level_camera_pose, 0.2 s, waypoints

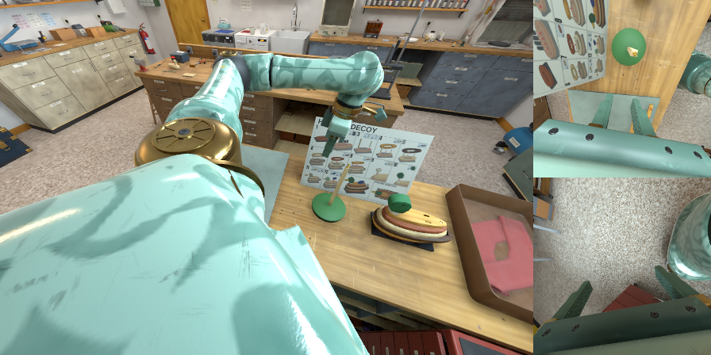R 104 747 -403, -25 89 -37, -25 31 92, 110. L 188 351 428, -8 100 4, -40 0 -92, 32. Base. Head 69 48. Camera 1482, 0 75 66, 100 0 0
R526687149475589463475531592110 L547588357492600504460500408032 B500500500 E500500

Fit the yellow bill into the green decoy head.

L531593362489599505458500409032
